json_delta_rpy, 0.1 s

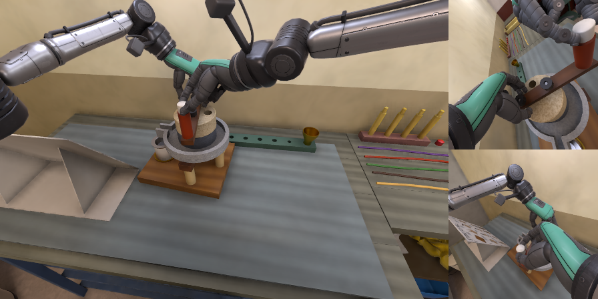R 469 143 326, -22 67 -71, 94 35 4, 8, tips 15 31 124, 16 63 125, 6 45 63, -10 43 56, -22 42 51. L 613 166 250, 1 0 -100, -13 99 -1, 37, tips 15 -21 124, 24 -73 125, 6 -74 125, -10 -40 66, -21 -39 59. Base. Head 8 38. Camera 125 12 537, 72 11 -68, 14 -99 -1

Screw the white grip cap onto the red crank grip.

{"right": {"grip": 0.00, "thumb": {"thumb_x": 0.0, "thumb_y": -3.3, "thumb_z": 1.5}, "index": {"index_x": -0.8, "index_y": 3.5, "index_z": 1.5}}}
